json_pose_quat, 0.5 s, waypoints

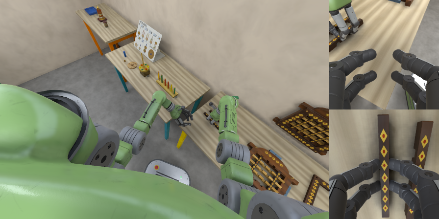R 563 -179 19, 3 3 -100, 79 -61 0, 6, tips 19 -10 146, 18 12 147, -18 12 146, -18 -10 146. L 450 -13 105, -7 -82 -57, -100 9 0, 23, tips 18 20 147, 18 -19 146, -18 -19 146, -18 19 147. Base. Camera 96 23 836, 46 17 -87, 35 -94 0
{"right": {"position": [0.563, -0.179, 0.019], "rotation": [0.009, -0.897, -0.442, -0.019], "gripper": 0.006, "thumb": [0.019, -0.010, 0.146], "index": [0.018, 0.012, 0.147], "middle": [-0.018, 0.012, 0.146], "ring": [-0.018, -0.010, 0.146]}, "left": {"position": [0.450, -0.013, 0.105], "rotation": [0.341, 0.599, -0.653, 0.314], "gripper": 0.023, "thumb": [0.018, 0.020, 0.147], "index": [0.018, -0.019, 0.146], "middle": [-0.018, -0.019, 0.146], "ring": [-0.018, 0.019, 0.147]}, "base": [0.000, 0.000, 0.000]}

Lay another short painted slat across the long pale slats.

{"right": {"position": [0.554, -0.192, 0.075], "rotation": [0.009, -0.909, -0.416, -0.019], "gripper": 0.000, "thumb": [0.019, 0.020, 0.128], "index": [0.018, -0.030, 0.117], "middle": [-0.018, -0.028, 0.118], "ring": [-0.018, 0.029, 0.119]}, "left": {"position": [0.450, -0.013, 0.104], "thumb": [0.018, 0.019, 0.147], "index": [0.018, -0.018, 0.146], "middle": [-0.018, -0.018, 0.146]}}
